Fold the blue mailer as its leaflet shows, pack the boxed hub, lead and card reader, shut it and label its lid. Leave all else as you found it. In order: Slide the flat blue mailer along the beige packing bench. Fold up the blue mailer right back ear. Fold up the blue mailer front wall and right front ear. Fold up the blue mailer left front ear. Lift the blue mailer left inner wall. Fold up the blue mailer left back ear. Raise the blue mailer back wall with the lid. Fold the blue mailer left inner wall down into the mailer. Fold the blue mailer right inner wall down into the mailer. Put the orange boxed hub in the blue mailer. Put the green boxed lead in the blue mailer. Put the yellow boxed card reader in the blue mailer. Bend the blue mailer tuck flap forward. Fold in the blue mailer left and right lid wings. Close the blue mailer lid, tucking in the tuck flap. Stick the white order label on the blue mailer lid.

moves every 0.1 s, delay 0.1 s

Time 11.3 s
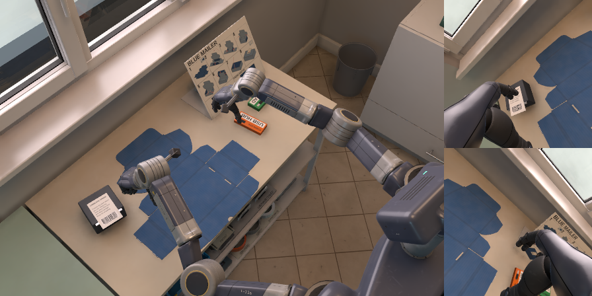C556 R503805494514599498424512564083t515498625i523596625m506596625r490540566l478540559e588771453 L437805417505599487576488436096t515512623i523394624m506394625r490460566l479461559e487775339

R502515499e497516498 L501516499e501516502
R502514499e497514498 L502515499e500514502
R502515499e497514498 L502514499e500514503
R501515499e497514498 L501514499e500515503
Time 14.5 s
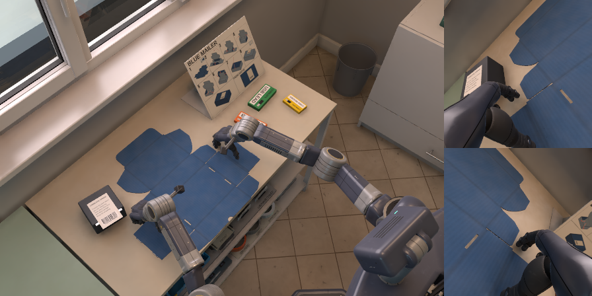C556 R503859493514599498425512565083t515498625i523596625m506596625r490540566l478540559e589818452 L436856416505599487576487436079t515497627i523403627m506402626r490460565l479461558e488820338

R502504498 L502511499t500507498i500497498m500501499r500500501
R503504493 L507507499i500496498
R507504485i501500500 L515505497t500499500m500502500
R517503477e521512509 L526504487t500491501i501503501m500505500r500500499l501500498
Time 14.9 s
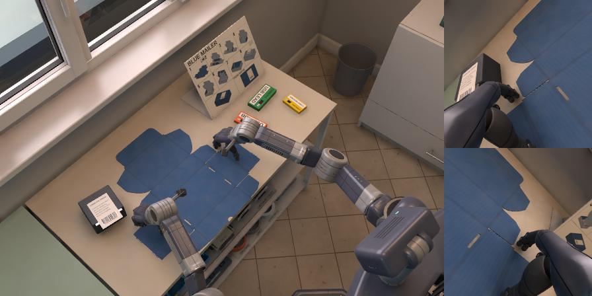C556 R503859490513599498425511565085t515498625i523599625m506596625r490540566l478540559e591820453 L439859416504599488576489436086t515502625i523399625m506404625r490460566l478461560e488824336

R529503472 L533503475499501499500t500485501i501509502m500508500r500500497l501500497e497518470
R534503470i501496501 L535503470t500503499i501506500m501499500r500500501l501500500e499518468
R532503471 L534503472i501505500l500500502e501515473
R528503474i501496501 L530503475i501504500r500500502l500500502
